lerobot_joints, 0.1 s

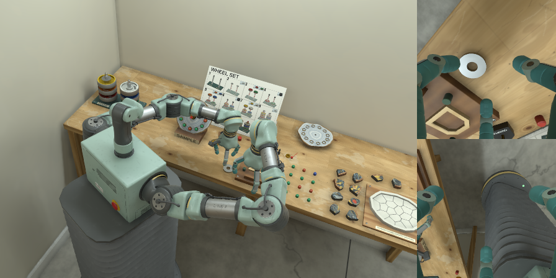R joints 143 63 -113 116 -104 128 16, 353 -334 311, 0 1 -100, -99 17 0, 110, tips 0 -63 147, 54 31 147, -54 31 147. L joints 85 -1 -84 67 -135 116 130, 538 -67 73, -1 1 -100, -19 98 1, 70, tips 0 43 146, 37 -22 145, -37 -22 145. Torso joints 362. Base. Camera -492 -802 1409, 55 46 -70, 70 -71 10
{"right_j1.pos": 143.4, "right_j2.pos": 62.9, "right_j3.pos": -112.7, "right_j4.pos": 116.4, "right_j5.pos": -103.9, "right_j6.pos": 128.5, "right_j7.pos": 16.1, "right_grip.pos": 77, "right_thumb_x.pos": 0.0, "right_thumb_y.pos": -63.1, "right_thumb_z.pos": 146.8, "right_index_x.pos": 54.4, "right_index_y.pos": 31.4, "right_index_z.pos": 146.7, "right_middle_x.pos": -54.3, "right_middle_y.pos": 31.1, "right_middle_z.pos": 146.7, "left_j1.pos": 85.1, "left_j2.pos": -1.2, "left_j3.pos": -84.0, "left_j4.pos": 66.9, "left_j5.pos": -135.0, "left_j6.pos": 115.5, "left_j7.pos": 130.2, "left_grip.pos": 49, "left_thumb_x.pos": 0.0, "left_thumb_y.pos": 42.9, "left_thumb_z.pos": 145.5, "left_index_x.pos": 37.5, "left_index_y.pos": -21.6, "left_index_z.pos": 145.3, "left_middle_x.pos": -37.1, "left_middle_y.pos": -21.5, "left_middle_z.pos": 145.1, "t1.pos": 361.7, "forward.pos": 0.0, "left.pos": 0.0, "turn_left.pos": 0.0}

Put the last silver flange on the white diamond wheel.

{"right_j1.pos": 143.4, "right_j2.pos": 62.8, "right_j3.pos": -112.6, "right_j4.pos": 116.4, "right_j5.pos": -103.8, "right_j6.pos": 128.5, "right_j7.pos": 16.2, "right_grip.pos": 77, "right_thumb_x.pos": 0.0, "right_thumb_y.pos": -64.1, "right_thumb_z.pos": 146.8, "right_index_x.pos": 55.1, "right_index_y.pos": 31.8, "right_index_z.pos": 146.6, "right_middle_x.pos": -54.6, "right_middle_y.pos": 31.8, "right_middle_z.pos": 146.6, "left_j1.pos": 81.6, "left_j2.pos": -4.3, "left_j3.pos": -84.1, "left_j4.pos": 62.6, "left_j5.pos": -137.2, "left_j6.pos": 112.2, "left_j7.pos": 134.0, "left_grip.pos": 49, "left_thumb_x.pos": 0.0, "left_thumb_y.pos": 43.0, "left_thumb_z.pos": 145.5, "left_index_x.pos": 37.4, "left_index_y.pos": -21.5, "left_index_z.pos": 145.4, "left_middle_x.pos": -37.0, "left_middle_y.pos": -21.4, "left_middle_z.pos": 145.2, "t1.pos": 361.7, "forward.pos": 0.0, "left.pos": 0.0, "turn_left.pos": 0.0}
